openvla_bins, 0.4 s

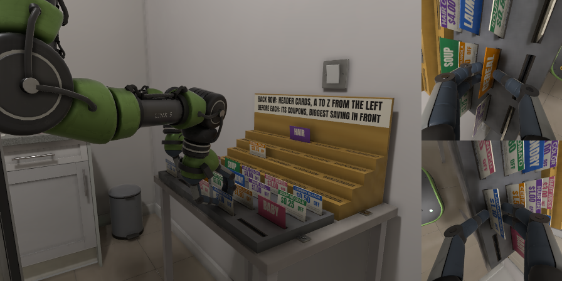R 19 138 689, 39 73 55, 77 -59 24, 20, tips 0 -13 146, 12 25 146, -12 25 146. L -41 96 900, 54 78 30, -67 62 -40, 17, tips 0 11 145, 12 -24 147, -12 -24 147. Base. Camera 305, -1 -98 -20

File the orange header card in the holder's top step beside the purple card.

128 128 128 128 128 128 41 128 128 128 128 128 128 128 128 128 128 128 128 128 128 128 0 128 123 125 128 128 128 128 128 128 128 128 128
